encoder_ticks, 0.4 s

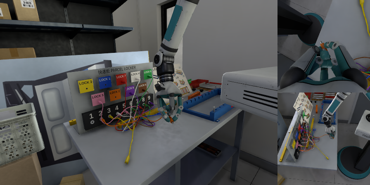R joints -30 37 116 22 48 21, 360 255 120, -41 8 -91, 90 -13 -41, 25, tips 0 17 121, 12 -1 146, -15 -21 75, 13 -15 97, -12 -1 146. Torso joints 765. Base. Camera -130 504 386, 94 -23 -27, -26 -96 -7
1705,2468,3364,2295,2596,2290,25,0,17,121,12,-1,146,-15,-21,75,13,-15,97,-12,-1,146,765,0,0,2048

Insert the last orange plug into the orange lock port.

1680,2375,3457,2471,2418,2441,32,0,28,103,-4,1,137,-13,-18,90,12,-17,93,4,1,136,765,0,0,2048
